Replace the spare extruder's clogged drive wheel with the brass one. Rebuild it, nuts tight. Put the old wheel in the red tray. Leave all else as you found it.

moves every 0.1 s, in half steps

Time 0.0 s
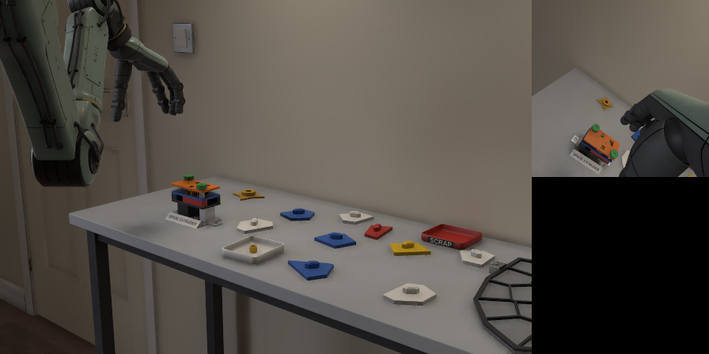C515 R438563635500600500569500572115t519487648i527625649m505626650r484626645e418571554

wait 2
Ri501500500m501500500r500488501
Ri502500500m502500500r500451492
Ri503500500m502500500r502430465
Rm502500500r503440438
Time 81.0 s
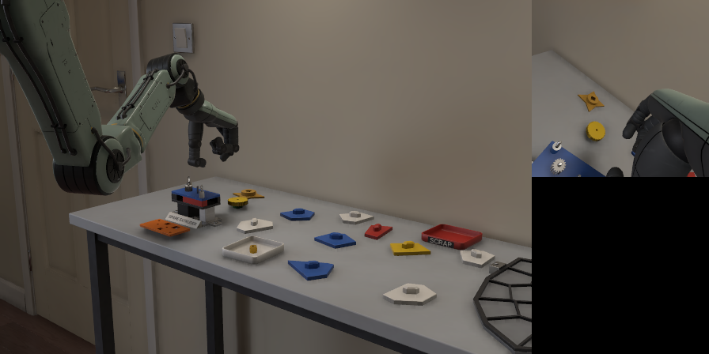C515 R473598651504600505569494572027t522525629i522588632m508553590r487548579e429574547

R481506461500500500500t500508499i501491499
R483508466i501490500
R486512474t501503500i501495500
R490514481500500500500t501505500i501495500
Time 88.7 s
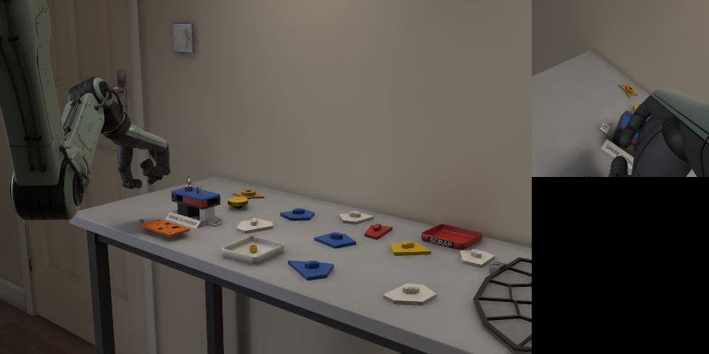C515 R436606644505600506569493572008t522537628i524576631m508553588r487549578e415580535

R546444541m500500502
R558470552
R568492559500498500500
R571504561
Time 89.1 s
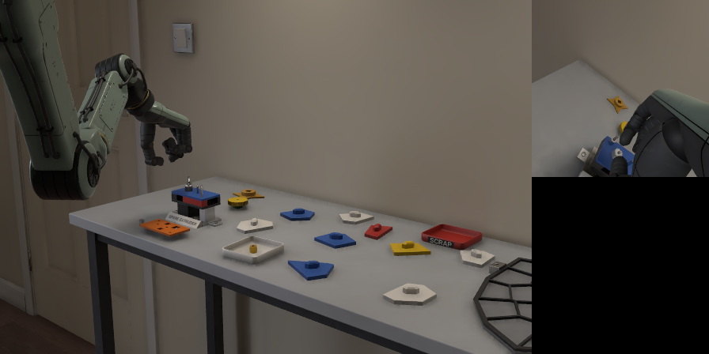C515 R449598655505600505568494573008t522537628i524576631m508552589r487549580e420575548

R558518549
R539532535
R519546517
R504552504
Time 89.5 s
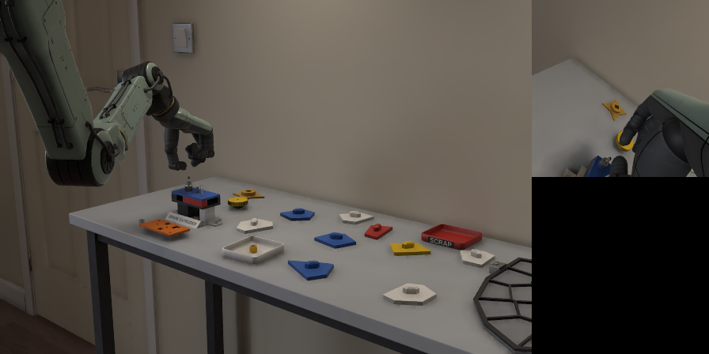C515 R459604663504600504568494573008t522537628i523576631m508552590r487549580e424571553

R499546499
R499536499
R499528499
R500524500
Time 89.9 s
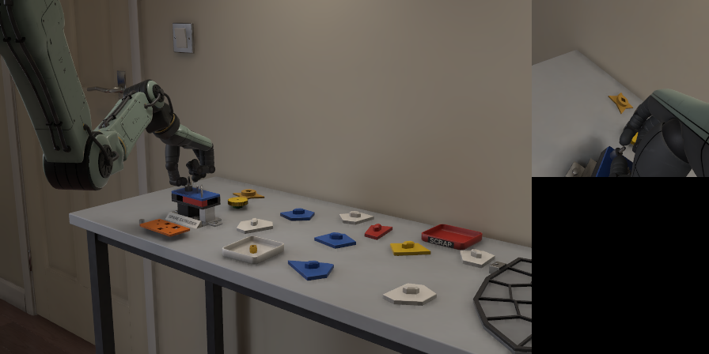C515 R459613663505600505568493573008t522537628i523576631m508552590r487549580e424572551

R500514500
hold
hold
R501500501t500501500i500498500
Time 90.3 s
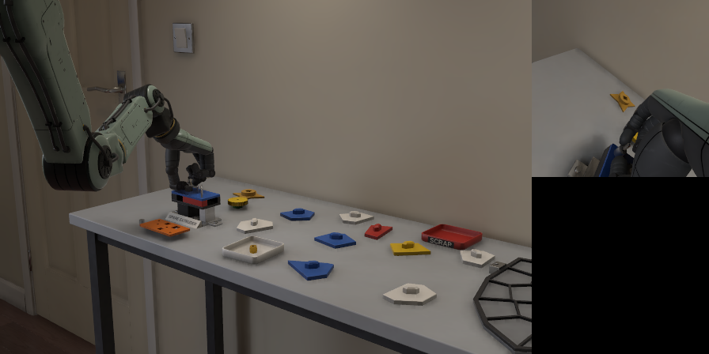C515 R459615663505600505568493573008t522537628i523576631m508552590r487549580e424573551

Rt501504500i501495500
R501500501
Rt500503500i500495500
Rt500502500i501495500
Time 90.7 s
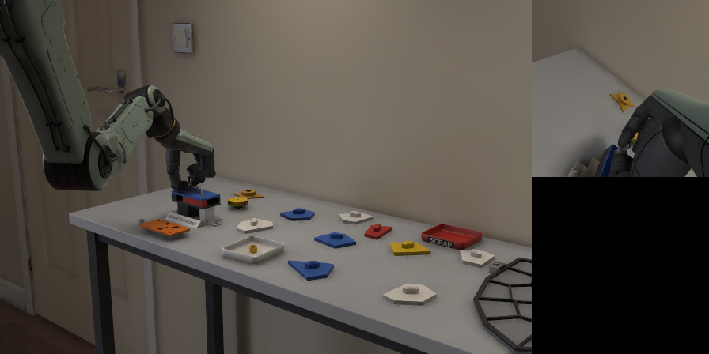C515 R459615663505600505568493573002t522540629i524571631m508552590r487549580e424572551

Rt500497500i501495500
Rt500499499i500499499
Rt500502498i500498498m500500498r500500498
Rt500504498i500497497m500499496r500500496
